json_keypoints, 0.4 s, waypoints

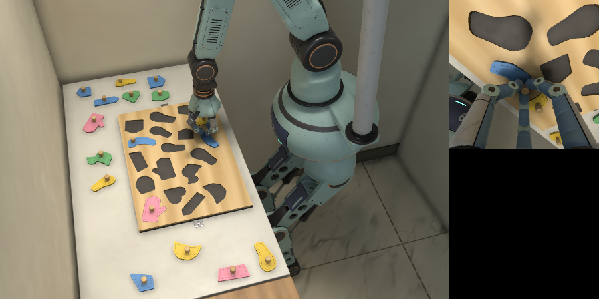R 289 -8 30, -1 0 -100, 37 -93 0, 8, tips 0 -10 146, 11 6 146, -12 7 146. Base. Camera 516 1021 1103, -18 -65 -74, -96 27 0
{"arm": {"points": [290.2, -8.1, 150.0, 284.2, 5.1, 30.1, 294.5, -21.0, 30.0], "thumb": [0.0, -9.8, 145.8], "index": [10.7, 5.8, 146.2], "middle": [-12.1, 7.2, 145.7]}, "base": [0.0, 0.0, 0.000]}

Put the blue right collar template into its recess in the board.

{"arm": {"points": [290.3, -8.0, 160.6, 285.8, 1.4, 40.6, 293.2, -17.2, 40.5], "thumb": [0.0, -0.7, 141.2], "index": [-2.3, -0.3, 139.1], "middle": [1.5, 0.8, 137.9]}}
